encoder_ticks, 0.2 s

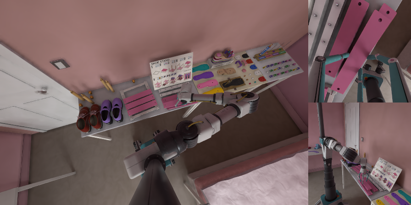R joints 66 94 -105 135 61 -62 -120, 302 -428 54, 0 0 -100, -98 20 0, 58, tips 0 -44 199, 26 17 199, -25 17 198. Torso joints 408. Base. Camera 34 -37 1147, 32 -15 -93, -44 -90 -1
2804,3114,853,3582,2739,1338,685,58,0,-44,199,26,17,199,-25,17,198,408,0,0,2048

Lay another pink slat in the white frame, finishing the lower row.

2815,3016,886,3610,2742,1265,778,43,0,-26,197,27,6,198,-28,7,197,408,0,0,2048
